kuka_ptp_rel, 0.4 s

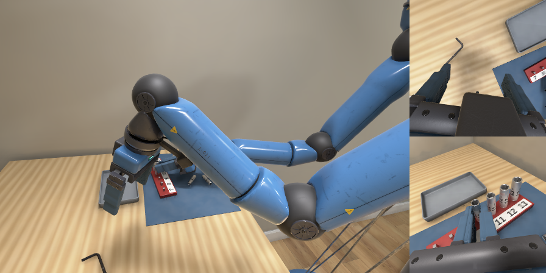R joints -25 23 69 -12 -28 -166, 720 63 46, 86 30 -42, 33 -95 0, 13. L joints 10 33 96 0 -111 -5, 637 314 154, 29 5 -96, 9 -100 -3, 94. Torso joints 621. Camera 363 607 470, 32 -85 -42, -92 -39 8

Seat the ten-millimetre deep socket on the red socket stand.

R: PTP_REL {A1 0.00, A2 0.13, A3 -1.21, A4 -0.43, A5 0.98, A6 0.49}
R: GRIP(22.9)
